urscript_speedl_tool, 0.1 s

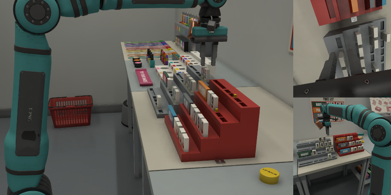R 211 244 1128, 0 100 -1, -99 0 -11, 26. Camera 432, 0 31 95, 100 1 0

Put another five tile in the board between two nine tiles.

speedl(in_tool([-0.078, -0.010, 0.024, 0.00, 0.00, 0.00]), a=5)
rq_move(195)
